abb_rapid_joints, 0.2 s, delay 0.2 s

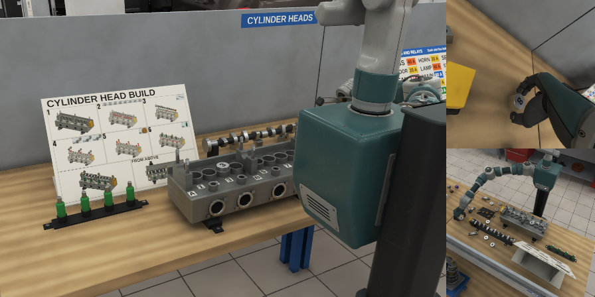R joints 86 57 -104 54 -109 44 -150, 664 -541 26, -6 -16 -99, 92 -39 1, 46, tips 15 16 124, 24 77 126, 6 77 126, -10 40 66, -21 39 59. Torso joints 669. Base. Camera -462 587 640, 79 -44 -42, -48 -88 3
MoveAbsJ [86.3,56.8,-103.6,53.8,-109.3,44.3,-149.6], vmax, fine, tool0;
g_MoveTo 46.3;
Set_thumb [15.0,15.8,124.4];
Set_index [23.6,77.0,125.9];
Set_middle [6.2,77.3,125.6];
Set_ring [-9.7,40.3,65.9];
Set_little [-21.4,38.9,59.4];
Set_torso [669.5];
Set_base [0.0,0.0,0.0];

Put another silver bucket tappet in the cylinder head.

MoveAbsJ [86.2,56.7,-103.6,53.9,-109.5,44.3,-149.3], vmax, fine, tool0;
g_MoveTo 46.5;
Set_thumb [15.4,15.3,124.4];
Set_index [23.7,76.8,125.9];
Set_ring [-9.8,40.1,65.3];
Set_little [-21.3,38.9,59.1];
